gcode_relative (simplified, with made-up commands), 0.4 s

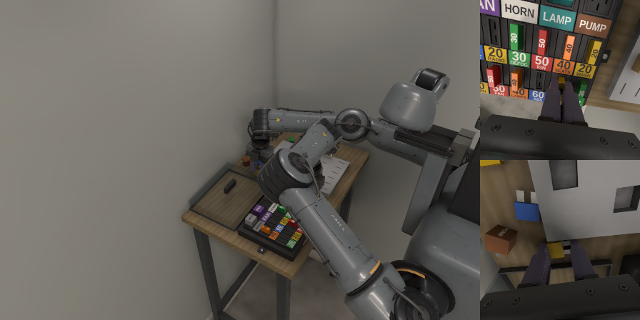R 694 -145 16, 3 11 -99, -99 -16 -5, 33. L 437 -84 73, 0 0 -100, 11 -99 0, 8. Base. Camera 21 652 948, 53 -55 -64, -76 -65 -7

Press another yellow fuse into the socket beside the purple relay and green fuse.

T1 G91 G1 X-0.2 Y-0.5 Z17.0 A0.0 B0.0 C0.0 S28.1
T2 G91 G1 X0.1 Y0.0 Z-5.2 A0.0 B0.0 C0.0 S0.0
